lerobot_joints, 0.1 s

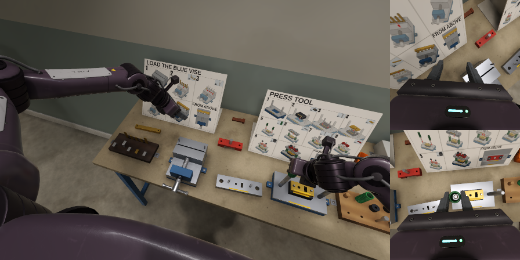R joints 24 52 -37 115 -66 -51 -66, 498 -223 1040, 50 1 -87, 0 -100 -1, 27. L joints 87 56 -112 87 -33 5 -98, 613 253 1043, 42 -35 -84, -64 -77 0, 57. Torso joints 915. Base. Camera 127 24 1618, 57 20 -80, 32 -95 0
{"right_j1.pos": 24.1, "right_j2.pos": 52.3, "right_j3.pos": -36.7, "right_j4.pos": 114.6, "right_j5.pos": -65.8, "right_j6.pos": -51.3, "right_j7.pos": -65.9, "right_grip.pos": 24, "left_j1.pos": 87.5, "left_j2.pos": 56.0, "left_j3.pos": -112.1, "left_j4.pos": 86.5, "left_j5.pos": -32.9, "left_j6.pos": 5.0, "left_j7.pos": -97.6, "left_grip.pos": 52, "t1.pos": 915.1, "forward.pos": 0.0, "left.pos": 0.0, "turn_left.pos": 0.0}

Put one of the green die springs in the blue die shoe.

{"right_j1.pos": 24.0, "right_j2.pos": 52.2, "right_j3.pos": -37.0, "right_j4.pos": 114.3, "right_j5.pos": -65.1, "right_j6.pos": -51.4, "right_j7.pos": -66.4, "right_grip.pos": 0, "left_j1.pos": 87.5, "left_j2.pos": 56.0, "left_j3.pos": -112.1, "left_j4.pos": 86.5, "left_j5.pos": -32.9, "left_j6.pos": 5.0, "left_j7.pos": -97.6, "left_grip.pos": 52, "t1.pos": 915.0, "forward.pos": 0.0, "left.pos": -0.2, "turn_left.pos": 0.0}
